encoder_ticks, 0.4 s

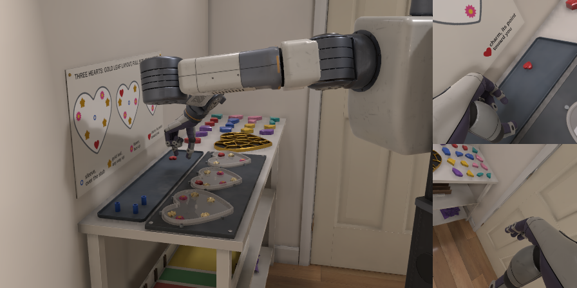R joints 9 118 -5 117 99 -47 30, 472 -409 295, 0 0 -100, 100 0 0, 96, tips 15 -12 123, 21 106 124, 4 106 125, -13 107 122, -28 104 102. L joints 74 65 -91 104 41 -70 86, 568 389 52, 0 0 -100, -82 -57 0, 19, tips 15 -23 125, 15 -71 126, 6 -44 74, -9 -40 66, -21 -39 60. Torso joints 683. Base. Camera -693 750 456, 90 -34 -27, -35 -94 0
2145,3391,1987,3385,3172,1508,2390,96,15,-12,123,21,106,124,4,106,125,-13,107,122,-28,104,102,2890,2790,1010,3229,2520,1250,3031,19,15,-23,125,15,-71,126,6,-44,74,-9,-40,66,-21,-39,60,683,0,0,2048

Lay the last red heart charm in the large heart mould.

2146,3391,1989,3383,3176,1506,2388,96,15,-12,123,21,106,124,4,106,125,-13,107,122,-28,104,102,2921,2633,1007,3025,2555,1148,3140,19,15,-23,125,15,-71,126,6,-44,74,-9,-40,66,-21,-39,60,681,0,0,2048
